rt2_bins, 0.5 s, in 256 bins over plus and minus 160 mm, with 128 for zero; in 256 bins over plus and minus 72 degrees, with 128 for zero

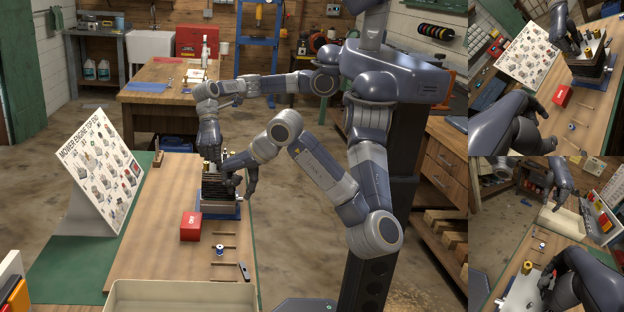R 443 25 185, -25 2 -97, 11 99 -1, 3, tips 8 34 123, 17 61 125, 7 44 65, -9 40 57, -21 40 52. L 394 266 224, 0 0 -100, -82 57 0, 19, tips 14 -24 124, 15 -72 125, 6 -44 74, -10 -40 66, -21 -39 60. Base. Camera 457 1158 722, -4 -91 -41, -100 2 6

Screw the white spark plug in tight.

0 128 128 128 128 128 103 255 133 130 126 128 128 128 128 128 127 127 130 127 127 130 127 128 128 128 128 128 128 205 128 128 128 128 128 128 128 128 128 128 128 128 128 128 128 128 128 128
